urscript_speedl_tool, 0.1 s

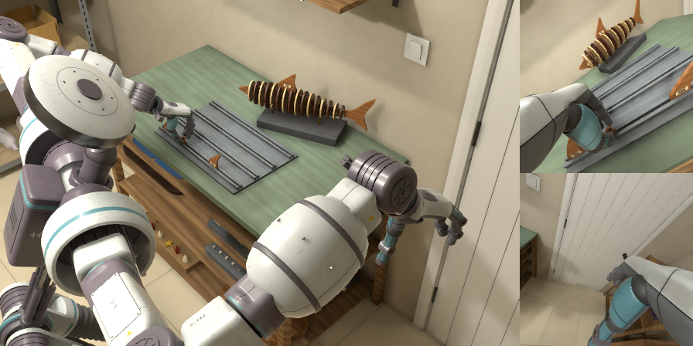R 269 844 762, 0 100 0, 91 0 41, 119, tips 21 -14 152, 30 130 154, 6 130 155. L -317 1305 1728, 4 100 4, -75 6 -65, 17, tips 22 -38 153, 30 -75 155, 5 -76 155. Base. Camera 1360, -2 65 76, 100 3 0

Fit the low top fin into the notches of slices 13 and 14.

speedl(in_tool([0.000, 0.000, 0.000, 0.00, 0.00, 0.00]), a=5) # right
rq_move(0) # right
set_thumb([0.000, 0.000, 0.000]) # right
set_index([0.000, 0.000, 0.000]) # right
set_middle([0.000, 0.000, 0.000]) # right
speedl(in_tool([-0.001, 0.001, 0.027, 0.00, 0.00, 0.00]), a=5) # left
rq_move(240) # left
set_thumb([0.001, -0.013, 0.000]) # left
set_index([0.000, 0.024, -0.004]) # left
set_middle([0.000, 0.016, 0.000]) # left
set_base([0.000, 0.000, 0.00])
